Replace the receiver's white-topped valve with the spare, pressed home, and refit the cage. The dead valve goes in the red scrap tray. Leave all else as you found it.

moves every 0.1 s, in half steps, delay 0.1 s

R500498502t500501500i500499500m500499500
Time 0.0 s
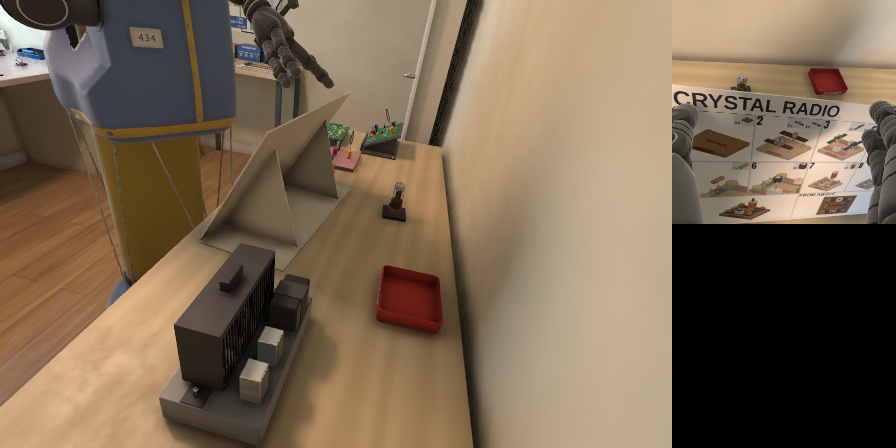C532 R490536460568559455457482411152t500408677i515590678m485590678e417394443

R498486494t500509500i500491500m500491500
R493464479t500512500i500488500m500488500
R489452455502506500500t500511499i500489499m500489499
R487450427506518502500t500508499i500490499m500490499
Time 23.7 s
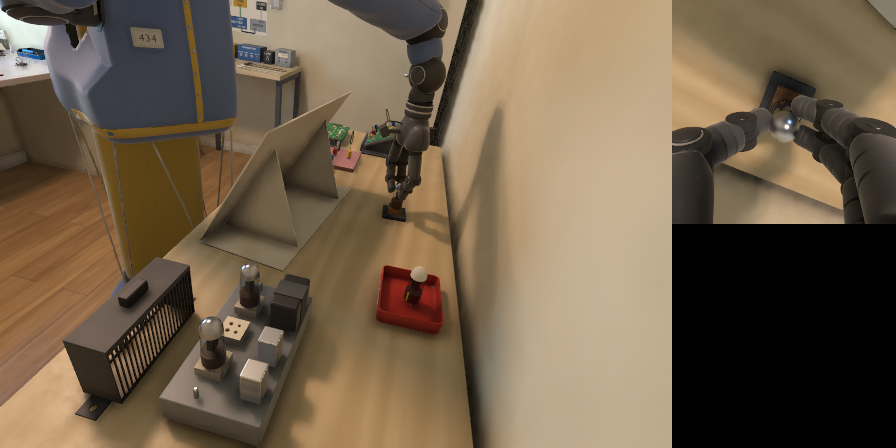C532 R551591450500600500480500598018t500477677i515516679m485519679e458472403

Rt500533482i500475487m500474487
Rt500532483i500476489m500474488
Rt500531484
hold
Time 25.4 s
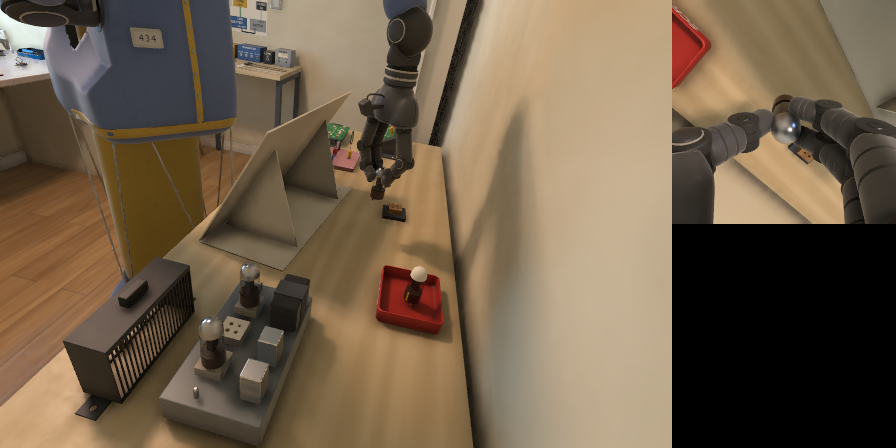C532 R531571419500600500443500582013t500480675i515513677m485518677e432451382

R442474412500468502500
R442474412500466502500
R442476414498466502500i500477490m500473488
R442478412498466500500e434474471
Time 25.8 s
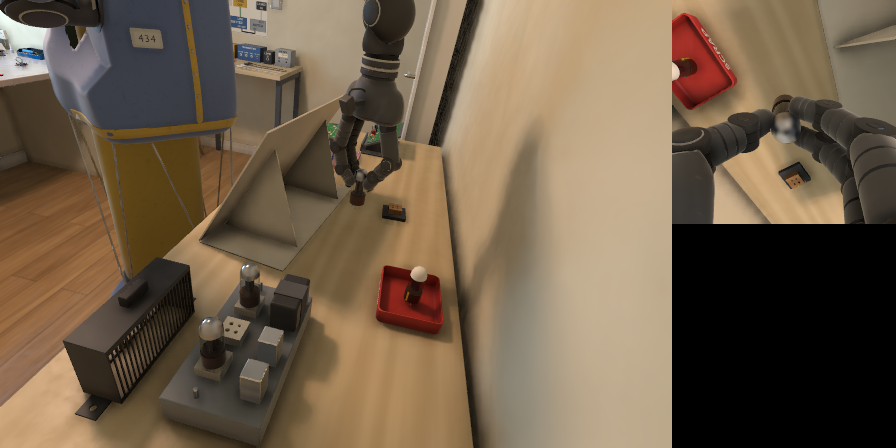C532 R518565399500600501425500566013t500480675i515513677m485518677e416444373

R442480412500466500500e436476473
R440482412500468502500e438482475
R440484412498468502500e439486478
R442486412498466500500e441486480
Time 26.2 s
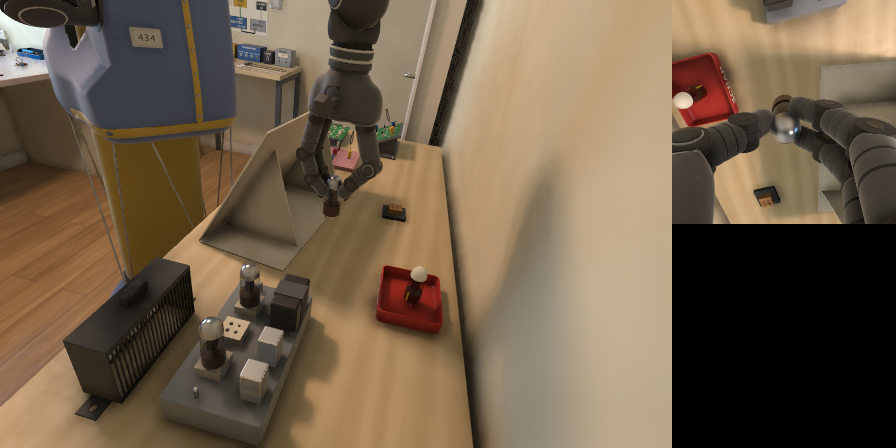C532 R505561380500600501411500545013t500480675i515513677m485518678e401439367

R442488412498466500500e443486482
R440490412498466502500e445494480
R440490412500466502500e444518466
R442490410500466500500e444520466
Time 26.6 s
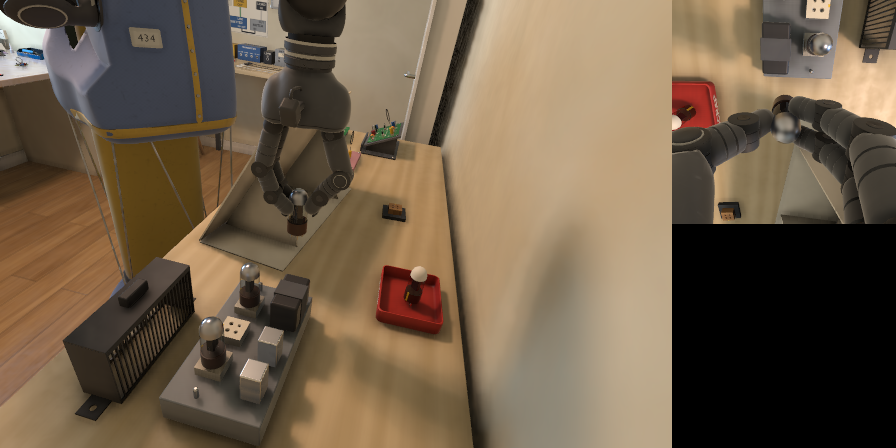C532 R492560360500600500402500521013t500480675i515513677m485518678e387436363

R444502416498466500500e454516475
R449512426498466500500e460532469
R460532443498474502500e472546466
R471552456498486502500e488544473
